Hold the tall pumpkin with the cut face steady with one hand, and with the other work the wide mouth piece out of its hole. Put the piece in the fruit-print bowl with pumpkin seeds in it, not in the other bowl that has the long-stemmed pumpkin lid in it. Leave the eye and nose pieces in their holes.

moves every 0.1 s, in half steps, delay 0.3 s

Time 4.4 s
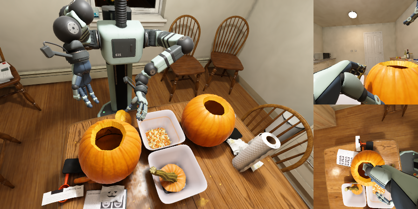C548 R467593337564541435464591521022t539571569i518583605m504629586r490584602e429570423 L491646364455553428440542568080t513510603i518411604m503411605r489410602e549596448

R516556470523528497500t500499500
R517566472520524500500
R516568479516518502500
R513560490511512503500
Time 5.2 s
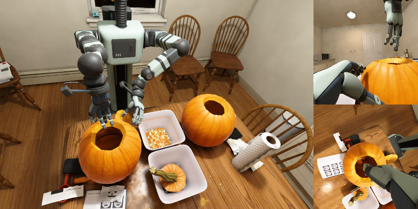C548 R475615326541558430476581553023t539571569i518583605m504629586r490584602e441593412 L488648362456553428440542568080t513510603i518411604m503411605r489410602e546597446

hold
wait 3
L499496504
hold
hold
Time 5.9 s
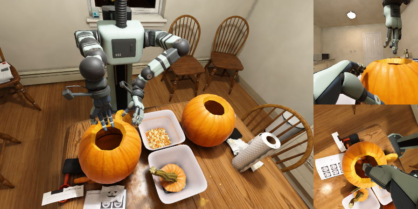C548 R475616326541558430476581553023t540571569i518583605m504629586r490584602e441593412 L488648362456553428440542568080t513510603i518411604m503411605r489410602e546597446

hold
L499500499
L496502496
L494506494
Rt499500500 L494506494
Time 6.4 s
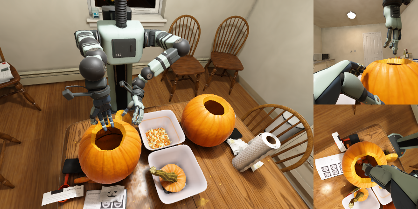C548 R474616326541558430476581553022t540571569i518583605m504629586r490584602e441593412 L488648362456553428440542568080t513510603i518411604m503411605r489410602e546597446

L493504496
L494504494
L494504494
L494504494
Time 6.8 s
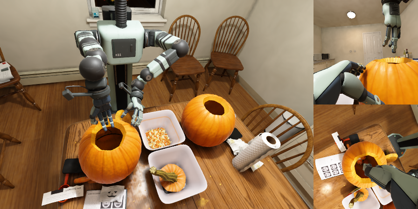C548 R474616326542558430476581553022t539571569i518583605m504629586r490584602e441593412 L487649360456553428440542568080t513510603i518411604m503411605r489410602e544598445

Rt501500500 L494504494
L500498503
hold
L500498503
